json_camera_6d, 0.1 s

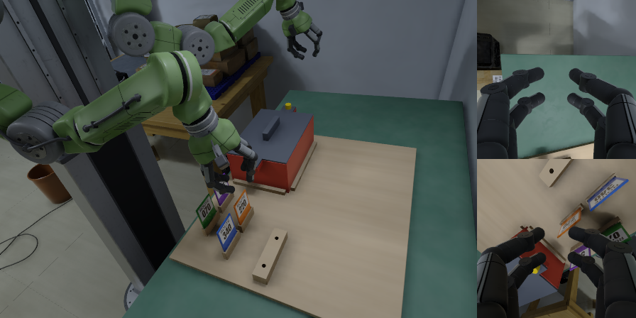R -3 38 632, 38 64 66, -86 50 1, 28, tips 18 -22 146, 18 23 146, -18 23 146, -18 -22 146. L 245 -376 1048, 52 54 66, 79 -1 -61, 30, tips 18 23 146, 18 -23 147, -18 -23 146, -18 23 147. Base. Camera 565, -16 -78 -60
{"right": {"position": [-0.003, 0.038, 0.632], "rotation": [0.326, 0.578, -0.748, -0.864, 0.503, 0.013], "gripper": 0.028, "thumb": [0.018, -0.022, 0.146], "index": [0.018, 0.023, 0.146], "middle": [-0.018, 0.023, 0.146], "ring": [-0.018, -0.022, 0.146]}, "left": {"position": [0.245, -0.376, 1.048], "rotation": [0.321, -0.843, 0.431, 0.793, -0.010, -0.610], "gripper": 0.030, "thumb": [0.018, 0.023, 0.146], "index": [0.018, -0.023, 0.147], "middle": [-0.018, -0.023, 0.146], "ring": [-0.018, 0.023, 0.147]}, "base": [0.000, 0.000, 0.000]}

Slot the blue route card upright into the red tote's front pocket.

{"right": {"position": [-0.009, 0.050, 0.623], "rotation": [0.184, 0.681, -0.709, -0.914, 0.383, 0.131], "gripper": 0.028, "thumb": [0.018, -0.022, 0.147], "index": [0.018, 0.023, 0.146], "middle": [-0.018, 0.022, 0.146], "ring": [-0.018, -0.022, 0.146]}, "left": {"position": [0.246, -0.376, 1.048], "rotation": [0.321, -0.843, 0.431, 0.793, -0.010, -0.610], "gripper": 0.030, "thumb": [0.018, 0.023, 0.146], "index": [0.018, -0.024, 0.146], "middle": [-0.018, -0.023, 0.146], "ring": [-0.018, 0.023, 0.147]}, "base": [0.000, 0.000, 0.000]}
